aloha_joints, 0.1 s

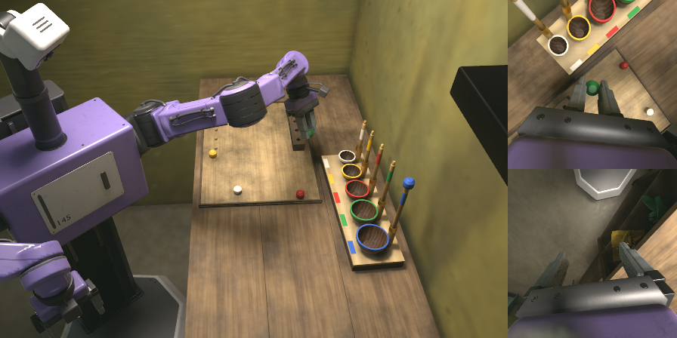R joints 158 40 38 133 -30 -76 81, 355 -161 182, 0 0 -100, 0 100 0, 94. L joints 120 17 -88 105 117 -102 90, 264 659 165, 40 0 -91, 1 -100 0, 25. Torso joints 695. Base. Camera 930 -194 1058, -52 49 -70, 68 73 0
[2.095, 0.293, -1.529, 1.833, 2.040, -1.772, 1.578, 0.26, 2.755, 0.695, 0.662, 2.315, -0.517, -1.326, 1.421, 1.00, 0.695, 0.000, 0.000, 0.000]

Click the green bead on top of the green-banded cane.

[2.119, 0.182, -1.502, 1.716, 1.996, -1.750, 1.809, 0.01, 2.755, 0.696, 0.662, 2.315, -0.516, -1.326, 1.421, 1.00, 0.694, 0.000, 0.000, 0.000]
